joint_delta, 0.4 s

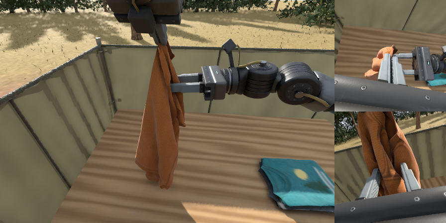R joints 88 44 -72 113 -20 17 -87, 523 -30 1194, 10 99 -9, 99 -10 0, 42. L joints 150 10 -96 99 -73 14 -9, 508 6 1308, 68 -20 -70, -28 -96 0, 3. Torso joints 668. Base. Head -1 36. Camera 138 -2 1380, 81 -1 -59, -2 -100 0

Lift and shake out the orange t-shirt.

R500499500499500500499480 L500500500500500500501499 B500500500 E500501
